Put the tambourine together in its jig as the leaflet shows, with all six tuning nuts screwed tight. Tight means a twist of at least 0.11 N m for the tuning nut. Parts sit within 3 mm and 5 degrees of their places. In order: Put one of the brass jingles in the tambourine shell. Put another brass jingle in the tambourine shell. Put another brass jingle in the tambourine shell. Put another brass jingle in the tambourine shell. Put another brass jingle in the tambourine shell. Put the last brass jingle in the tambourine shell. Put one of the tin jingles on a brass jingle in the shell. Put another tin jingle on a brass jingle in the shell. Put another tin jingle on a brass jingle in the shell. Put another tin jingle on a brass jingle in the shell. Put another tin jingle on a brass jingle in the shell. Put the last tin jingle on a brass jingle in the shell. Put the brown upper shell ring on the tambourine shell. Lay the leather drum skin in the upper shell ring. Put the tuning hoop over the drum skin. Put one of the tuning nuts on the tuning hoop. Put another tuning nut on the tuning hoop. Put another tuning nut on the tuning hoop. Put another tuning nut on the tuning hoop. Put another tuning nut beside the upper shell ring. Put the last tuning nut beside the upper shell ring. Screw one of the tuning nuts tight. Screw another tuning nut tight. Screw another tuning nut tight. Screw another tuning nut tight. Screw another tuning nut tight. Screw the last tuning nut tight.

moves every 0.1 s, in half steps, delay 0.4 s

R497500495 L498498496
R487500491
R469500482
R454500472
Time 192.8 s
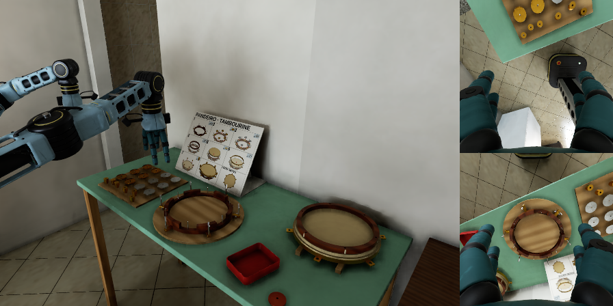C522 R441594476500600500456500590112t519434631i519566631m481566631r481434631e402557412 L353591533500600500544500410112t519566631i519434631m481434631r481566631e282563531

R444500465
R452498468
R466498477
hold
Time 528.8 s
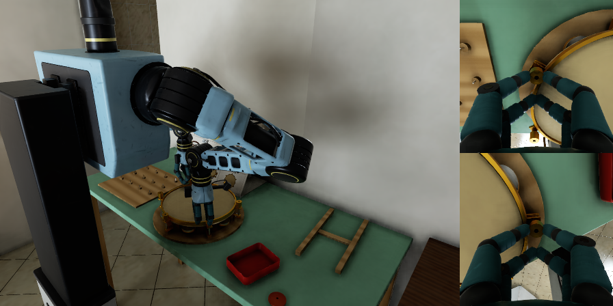C522 R479643455500600500513500401013t519485630i519515630m481505627r481495627e532570404 L457643523500600500568500427013t518515630i519485630m481495627r481505627e389553527

R521498510500660500500 L512498519502668499500m500515492r500485492
R522498504500652500500 L515498517500660500500e527488504
R516500501501612497500 L512498510500618500500e522488504
R510500497501566497500 L506498504500570500500
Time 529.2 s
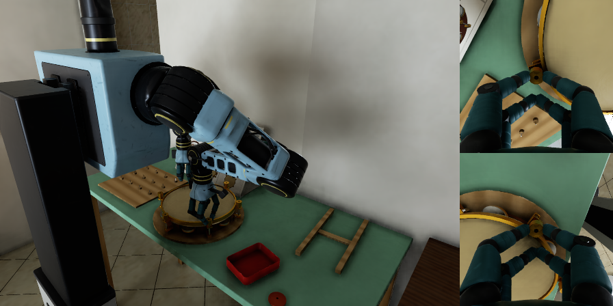C522 R480643459500600500435500424013t519485630i519515630m481505627r481495627e528576400 L455643527500600500488500401013t519515630i519485631m481495627r481505627e389551528

hold
Rt500514494i500475487m500486492r500514492 Lt500485494i500526487m500514492r500486492
R499498498500504500500t500509497i500483493m500494497r500506497
Rt500506498i500487495m500497499r500503499
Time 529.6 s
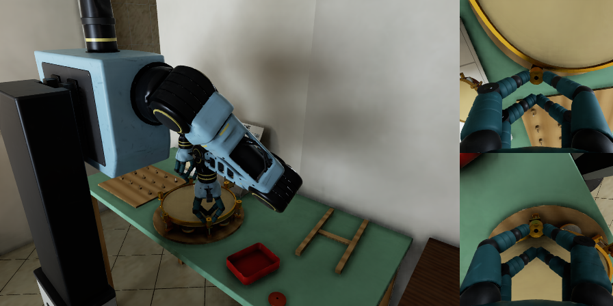C522 R483643460499600500400499493013t519485630i519515630m481505627r481495627e524582396 L457643530500600500418500442013t518515630i519485631m481495627r481505627e392549529

Ri500486495
Rt500505498i500489496m500497499r500503499 Lt500489496i500520491m500511494r500490494
R498500496500496500500t500502499i500496499m500499499r500501499 L498498496500498500500t500496499i500507498m500504499r500496499
R498500496500488500500t500499500i500501500m500501500r500499500 L498498496500488500500t500501500i500499500m500499500r500501500
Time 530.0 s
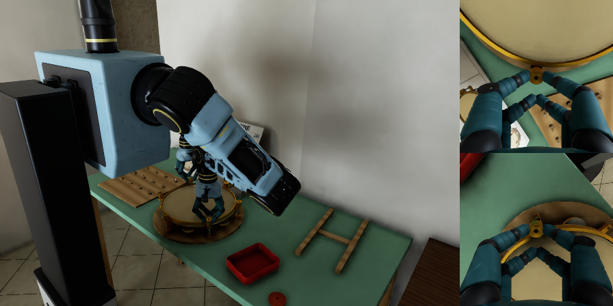C522 R483643460500600500400500505014t519485630i519515630m481506627r481495627e523583395 L458643531500600500411500454013t518515630i519485631m481495627r481505627e392549529

R491500496500450500500t500497500i500503500m500503500r500497500 L492498493500446500500t500503500i500497500m500497500r500503500
R486500494500408500500i500504500m500503500r500497500 L487498487500400500500t500504500i500497500m500496500r500504500
R480498492500372500500e524466530 L486498480500364500500r500503500
R478498488500354500500m500504500r500495500e528460533 L486500476500346500500t500501500
R481498485500348500500m500507502r500493502 L490500476500338500500t500499500
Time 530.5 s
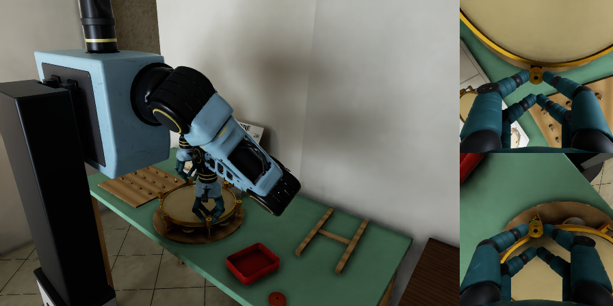C522 R483643460500600500400500504016t519483630i519515631m481507628r481493628e523583395 L458643531500600500412500453015t518515630i519483631m481494628r481506628e392549529

R483500479500346500500i500501500r500493502 L495500473500336500500t500499500m500498500r500502500
R488498477500346500500t500500501m500506502r500494502 L503498474500336500500t500501501i500499500m500494502r500506502
R494500474498346501500t500499501i500501500m500505502r500495502 L506498472500336500500m500492503r500508503
R498498474498344501500r500496501 L512498476500334500500m500492503r500508503
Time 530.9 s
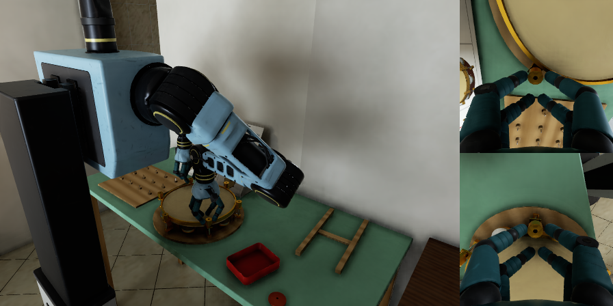C522 R481643459500600500413500451022t519481630i519519631m481510628r481490628e526579399 L456643528500600500453500412022t518519630i519481631m481490628r481510628e390550529

R502498472498344501500m500503501r500497501 L516498478500334500500t500501500
R507498474498344501500 L520498481500334500500t500501500m500496501r500504501e515518495
R511500477498346501500 L522498486500336500500
R517500480498346501500m500501500 L523500493500336500500
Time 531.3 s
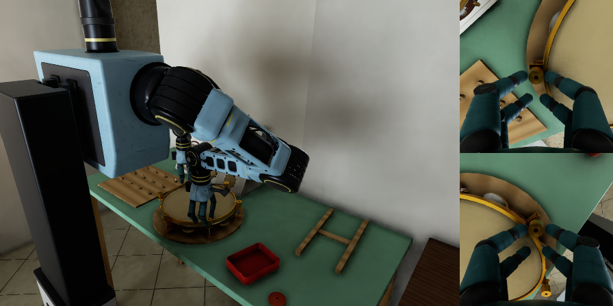C522 R479643457501600501476501403023t519480631i519520631m481517630r481483630e530573402 L456643525500600500537500407023t518519631i519480631m481486629r481514629e388553528

R520500481500346500500r500499500 L526500498500336500500
R522498486500346500500e522442520 L524500503500334500500
R524498490500344500500 L522498509500334500500
R525498496498344501500 L520498512500334500500
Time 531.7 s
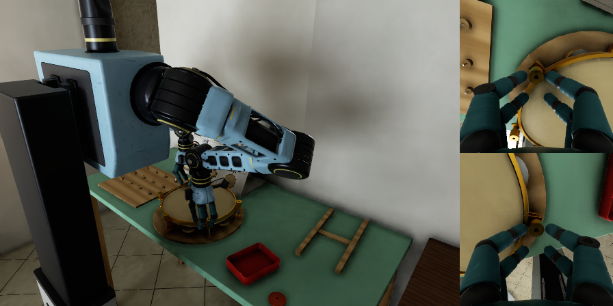C522 R479643453500600500555500417024t519480631i519520631m481519631r481480631e534566405 L459643522500600500595500469024t518520631i519480631m481480631r481520631e389556527

R523498502498344501500 L516498519500336500500
R522500509498346501500 L511498521500336500500
R520500512500346500500 L505498522500336500500e504514494
R519500515500346500500 L498500523500336500500
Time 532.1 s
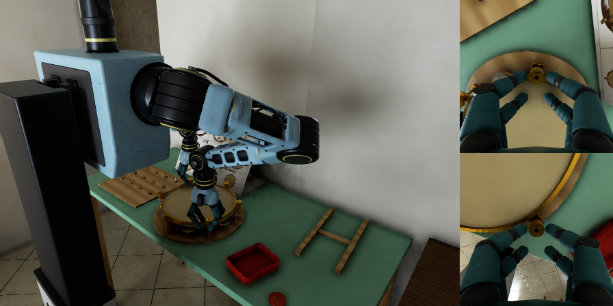C522 R482643451500600500599500483024t519480631i519520631m481520631r481480631e538558408 L462643523500600500585500553024t518520631i519480631m481480631r481520631e392559525

R513498518500344500500 L494500523500334500500
R510498520500344500500 L488500522500334500500
R504498521500352500500 L487498518500342500500
R501498515500390500500 L486498512500384500500
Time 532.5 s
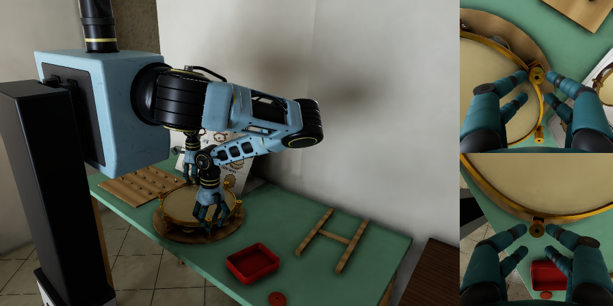C522 R486643452500600500579500561024t519480631i519520631m481520631r481479631e539550412 L465643526500600500514500599024t518520631i519480631m481480631r481520631e393562524

Re495490512 L492498506500432500500
hold
hold
R501500497
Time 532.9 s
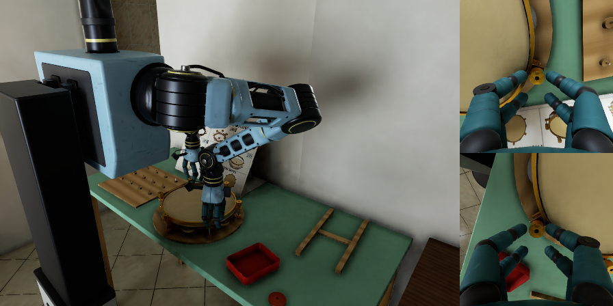C522 R488643455500600500510500600024t519480631i519520631m481520631r481479631e537543418 L463643529500600500434500575024t518520631i519480631m481480631r481520631e391564523

hold
hold
hold
hold
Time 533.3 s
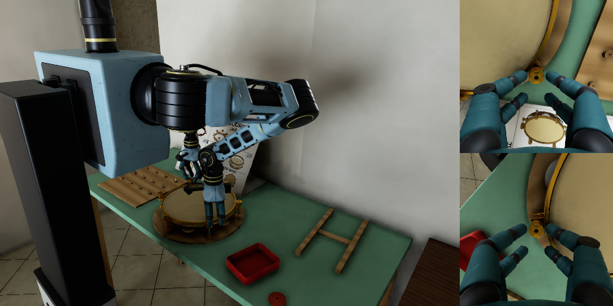C522 R488643456500600500482500598024t519480631i519520631m481520631r481479631e536542420 L462643531500600500415500552024t518520631i519480631m481480631r481520631e390565522

Rt500505500i500495500m500496500r500504500 Lt500495500i500506500m500505500r500495500
R499500498500502500500 L499498498502502499500
Rt500505500r500504500 Lt500495500m500505500r500495500
R498500496500512500500t500504500i500495500m500496500r500504500 L501498497500512500500t500499499i500502499m500501499r500499499
R499498489500548500500t500501500i500498500m500499500r500501500 L504500491500552500500t500492496i500514494m500512495r500488495
R498500483500592500500t500509497i500487495m500489496r500512496 L511500486500598500500t500484493i500524488m500522489r500478489
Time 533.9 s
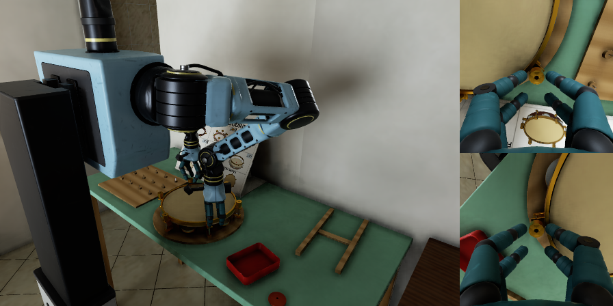C522 R488643456500600500482500598023t519480631i519520631m481520631r481480631e536542420 L462643530500600500415500552023t518520631i519480631m481480631r481520631e390565522

R495500478500628500500t500516493i500476489m500479490r500521490 L512498480502634499500t500480491i500531483m500527485r500473485
R492500475500646500500t500518491i500473486m500476488r500524488 L512498476502654499500m500520488r500480488
R488498477500652500500t500516492i500476488m500485492r500514492 L506496472500660500500t500481491i500530483e516480510
R485498479500654500500t500516493i500477489m500489494r500511494 L502496472500664500500i500529484m500518490r500482490
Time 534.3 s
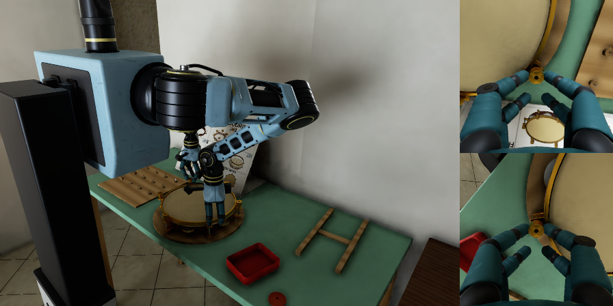C522 R488643456500600500488500599016t519484632i519517632m481515631r481484631e537543419 L463643530500600500418500558017t518517631i519483631m481486630r481514630e390565522

R480498483499656498500t500515494i500478490m500490495r500510495 L496498470500664500500
R477498485499656498500 L490498471500666500500
R475500490502656499500t500514494 L485498474500666500500
R475500495502656499500 L480498479500666500500
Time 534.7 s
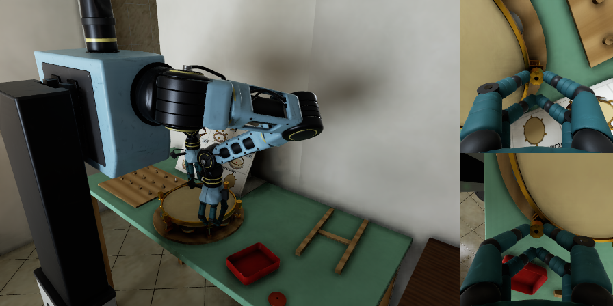C522 R487643453500600500555500583013t519486630i519515631m481505627r481494627e538548413 L464644528500600500479500598013t519515630i519485630m481495626r481505626e392563523

R475500499502656499500t500514495i500479491m500491496r500509496 L478498482500664500500t500482492i500528485m500517490r500483490
R476498505500656500500 L474498488502664499500
R479500511500656500500t500513495e479548486 L474498493500664500500
R482500513500656500500m500492496 L472498498500664500500i500527486m500516491r500484491e490472512
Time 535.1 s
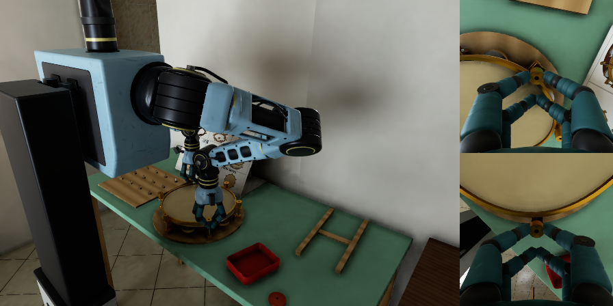C522 R484643451500600499599500516013t519486631i519515631m481506627r481494627e538556408 L464644524500600500562500579013t519515630i519486630m481495627r481505627e392560525

R486500516502656499500t500512496i500481492m500493497r500507497 L473498505500664500500
R489500519502656499500t500511496i500482492m500494497 L476498510500666500500
R495500521502656499500m500495498r500506498 L480498514500666500500
R499500521500656500500t500511496i500483493r500505498 L484498517500666500500
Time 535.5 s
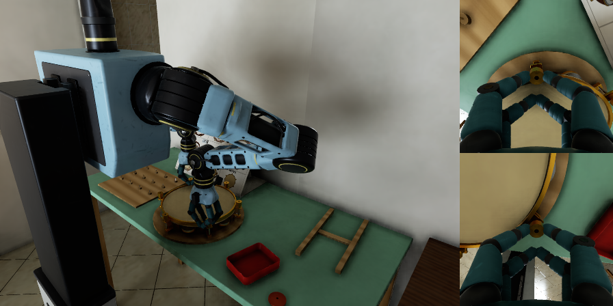C522 R480643452500600499579500438014t519486631i519515631m481506627r481494627e535564405 L460644522500600500600500504013t519515630i519485630m481495627r481505627e390557526

R504500521500656500500t500510496i500484493m500496498r500504498 L490498521500664500500
R507500519500656500500i500485494 L494498523500664500500
R513500516502656499500t500509497m500497499r500503499 L500498522502664499500t499483493i501527486m500515491r500485491
R515500512502656499500 L505498522502666499500
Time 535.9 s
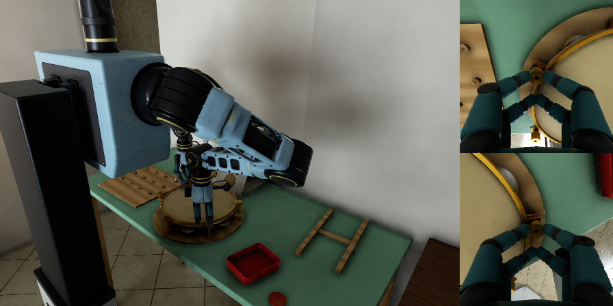C522 R479643455500600500508500400014t519485631i519515631m481506627r481494628e531572402 L457644524500600500567500426013t519515630i519485630m481495627r481505627e389554527

R520500508502656499500 L510498520500666500500e525484505
R521500505500648500500r500504498 L513498518500658500500
R516500501500610500500i499487495 L512496510500618500500t500484493i501526486m500515492r500486492
Rm500497499r500503499 L507496505
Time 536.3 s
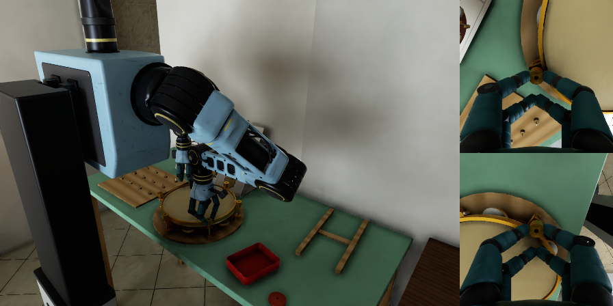C522 R480643459500600500432500426014t519485631i519515631m481506628r481494628e527578399 L456644527500600500487500401013t519515630i519485631m481495627r481505627e389551528

Li501526487m500514492
Rt500509497m500498499r500502499 Lt500485493i501526487
Ri499488495r500502499 Lt500485494i501526488r500486493
R499500498500502500500t500508497i499488495 Li501525487m500514493
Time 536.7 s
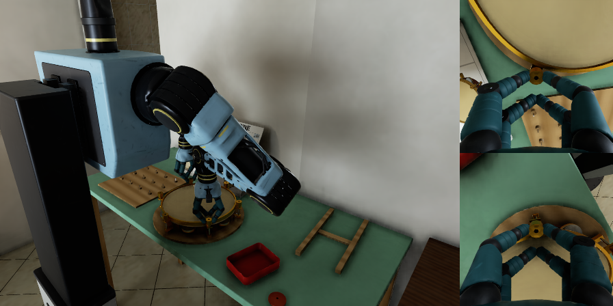C522 R483643460500600500400500495014t518485631i519515631m481507628r481494628e523583395 L457644530500600500418500442013t518514630i519485631m481495627r481505627e392549529

Rm500499499
hold
Lt500486494i501525488m500513493r500487493
Rt500510497i499486495m500496499r500503499 Li501524488m500512493r500488493
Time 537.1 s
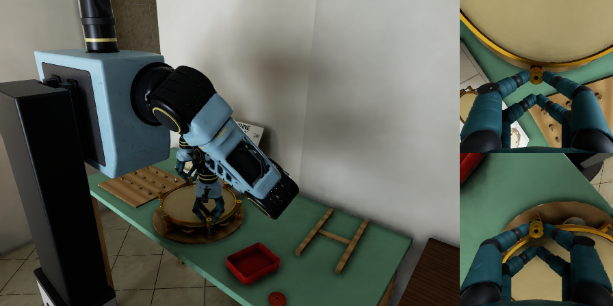C522 R484643460500600500400500507014t518485631i519515631m481507628r481493628e522584394 L458644531500600500411500454013t519514630i519485631m481495627r481505627e392549529

R497500499t500510496i499485494m500495498r500504498 Li501524489
Ri499485494 L497498499t500487495i501523489m500512494r500489494
Ri499485494 Li501523489m500511494
Ri499486494m500496498 Li501523489
Ri499485494r500504498 Li501523489
Ri499484494m500495498r500505498 Li501523489
Rt500511496i499484493r500505497 Lt499487495i501523489
Ri499484493 Li501523489
R497500499500498500500t500506498i499492497m500497499r500503499 Lt500493497i501512495m500506497r500494497
R497500499500496500500t500499500i500501500m500501500r500500501 L497498499500498500500t501500500i500499500m500501500r500501500
R493500499500472500500t500498500i500502500m500502500r500498500 L494498496500472500500t501502500i500498500m500498500r500502500
R487500497502430499500t500496500i500504500m500504500r500496500 L488498490500426500500t500504500i500496500m500496500r500504500
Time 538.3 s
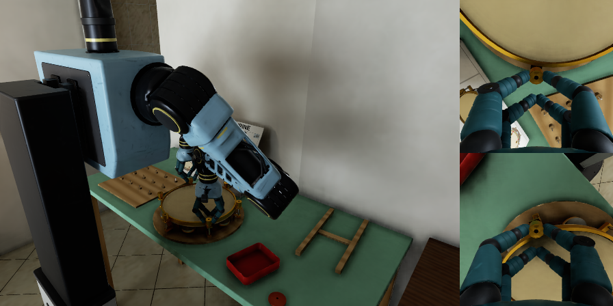C522 R483644460500600500400500507014t518485631i519515631m481506628r481494628e522584394 L458644531500600500411500454013t519515630i519485631m481494627r481505627e392549529

R481500494502388499500t500496500i500505500m500505500r500495500 L486498485500382500500t500504500m500496500
R479498490500362500500i500503500m500504500e530464532 L485498479500356500500
R479498486500350500500m500504501r500496501 L488498477500344500500t499500500
R482498482500348500500m500506502r500494502 L493498472500340500500m500494502r500506502
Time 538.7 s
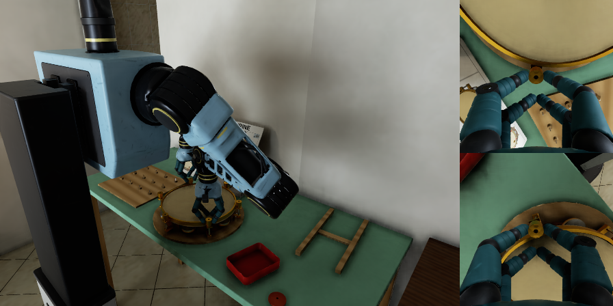C522 R483644460500600500400500500018t518483631i519517631m481508628r481492628e522584395 L457643531500600500415500448018t519517631i519482631m481493628r481508628e392549529

R486498478500346500500m500507502r500493502 L499498471500338500500t499500500m500492502r500508502
R489500474498346501500m500506502r500493502 L503500471500338500500m500492503r500509503e500514496
R495500473498346501500m500505501 L509498473500338500500t500501501i500499500m500494502
R500500473498346501500m500503501 L513500478500338500500m500496501
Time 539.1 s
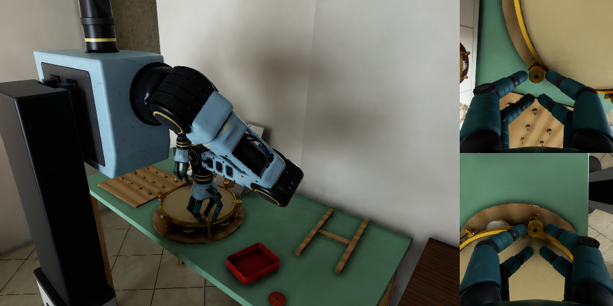C522 R479644459500600501431501428025t518479631i519520631m481513629r481487629e527578400 L455643528500600500482500402023t519519630i519480631m481489628r481511628e389551528

R504498473500346500500 L517498480500338500500r500502501
R508498476500346500500r500499500 L521498485500338500500t500501500
R513498478500346500500 L523498488500338500500r500501500
R517500480498346501500 L524498495500338500500r500501500
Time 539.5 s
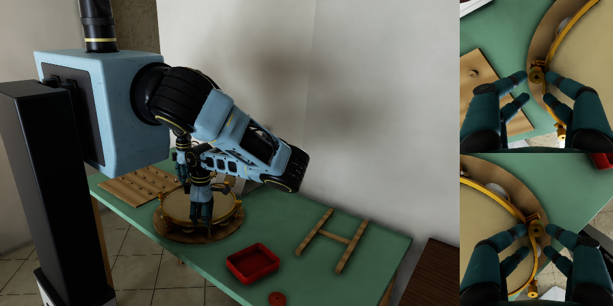C522 R478644456500600500495500400025t518479631i519520631m481519630r481481631e530573402 L456643524500600500554500416024t518520631i519480631m481482631r481518630e388552528

R521500485498346501500 L524500499500338500500
R523500488498346501500e521442523 L524500503500338500500e519518493
R524498495500344500500 L521500510500338500500
R524498499500344500500 L519498515500340500500
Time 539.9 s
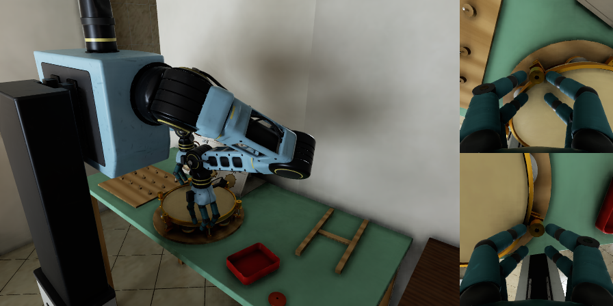C522 R480644452500600501569500428025t518479631i519520631m481520631r481480631e534567404 L459643522500600500599500485025t518521631i519479631m481480631r481520631e389556527

R524498503500346500500 L514498520500340500500
R522498509500346500500 L508498521500338500500
R520498512500346500500 L505498522500338500500
R515498517500346500500 L500500522500338500500
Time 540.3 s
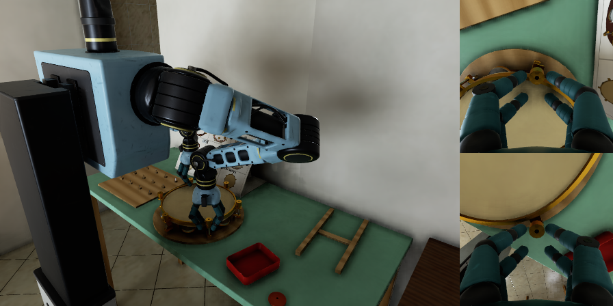C522 R483644451500600500600500502025t518479631i519520631m481520631r481480631e537558407 L463643523500600500576500565025t518521631i519479631m481480631r481520631e392559525

R512498519500346500500 L493500521500338500500
R506500521499346498500 L488500520500338500500
R503500519499370498500 L488498515500364500500e491508496
R502498513500412500500 L489498510500410500500
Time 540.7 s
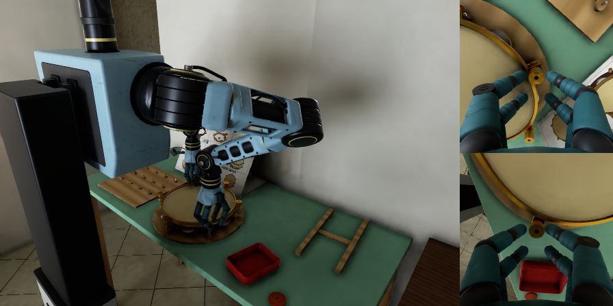C522 R486644453500600500567500574025t518479631i519520631m481520631r481480631e539550412 L464643527500600500501500600025t518521631i519479631m481480631r481520631e392562524

R501498506 L496498504500454500500
hold
hold
hold
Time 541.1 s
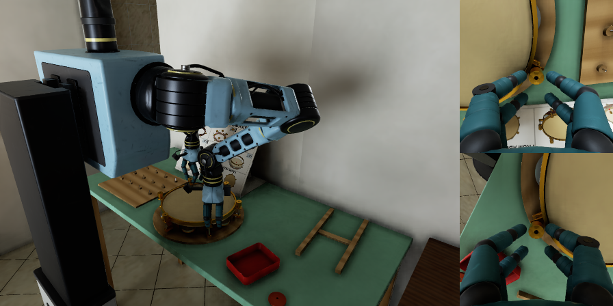C522 R488644456500600500497500600025t518479631i519520631m481520631r481480631e537544418 L463643530500600500429500570025t518521631i519479631m481480631r481520631e391564523

hold
R499500498499502498500t500505500i500495500m500495500r500505500 Lt500495500i500505500m500504500r500495500
L499498498500502500500
R500500496500504500500t500505500i500495500 L498498496500504500500t500495500m500504500
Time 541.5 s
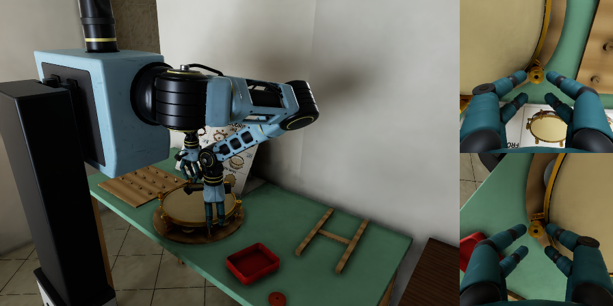C522 R488644456500600500484500599025t518479631i519520631m481520631r481480631e536543419 L463643530500600500420500560025t518521631i519479631m481480631r481520631e390564523

R500498496500512500500t500501500i500498500 L500500496500512500500t500495500i500505500m500504500r500495500
R499498489500548500500t500508497i500488496m500489496r500511496 L504500491500550500500t500496498i500506498m500504498r500495498
R498498483500592500500t500515493i500477489m500479490r500521490 L508500485500596500500t500489495i500518492m500516493r500484493
R495500478500626500500t500520490i500471484m500474485r500526485 L510500479500632500500t500482491i500528485m500524487r500476487
R492500475500644500500t500518492i500474486m500482490r500518490 L508498476502652499500
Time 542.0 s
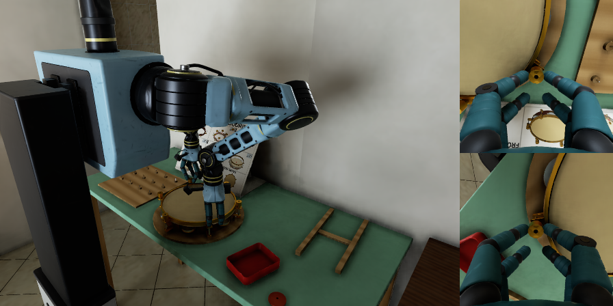C522 R488644456500600500485500599018t518483631i519517631m481516631r481484631e536543420 L463643531500600500421500561018t518517631i519482631m481483631r481516631e390564523

R486498478500652500500r500515492 L504498473502658499500t500482492i500528486m500516492r500484491
R483498479500654500500 L499496471500662500500m500516492r500484491
R479498481500656500500i500474487m500485493 L493498472500662500500
R478498487502654499500i500475487e496546470 L487498475500662500500m500516491
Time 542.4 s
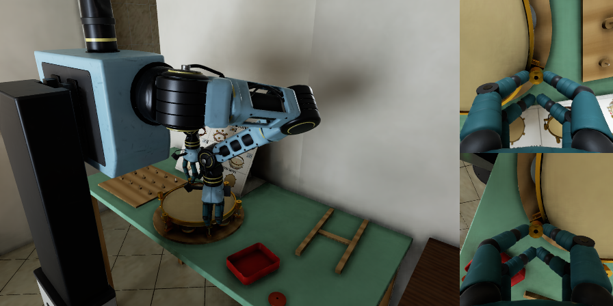C522 R487644455500600499521501598013t518485630i519514631m481505627r481494627e537545417 L464644529500600500449500586014t518515630i519484631m481494627r481505627e391564523

R476498492502654499500e492546475 L484498477500662500500e496476511
R473498496502654499500t501516493m500486492r500514492e487548479 L479498481500662500500
R474498502500656500500e484550481 L475498486500662500500i500526487m500515492r500485492
R476500505500656500500t501515494i500476488m500487493r500513493 L473498491500662500500
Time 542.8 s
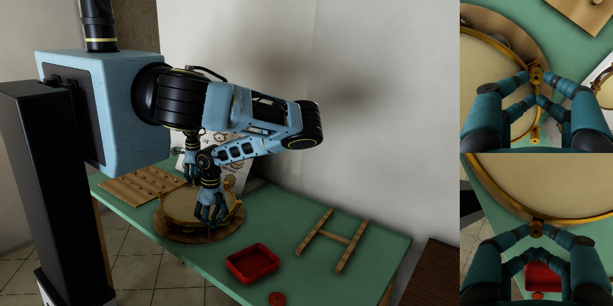C522 R485644452500600499585501553013t518485630i519514631m481505627r481494627e538553410 L464644525500600500530500595014t518515630i519485630m481495627r481505627e392562524

R479500511500656500500t500515494m500488493 L473498496500662500500
R481498516502656499500i500477489r500513494 L472498503500662500500t500483493m500514492
R485498519502654499500r500512494 L474498506500662500500
R490500521502654499500 L477498512500662500500
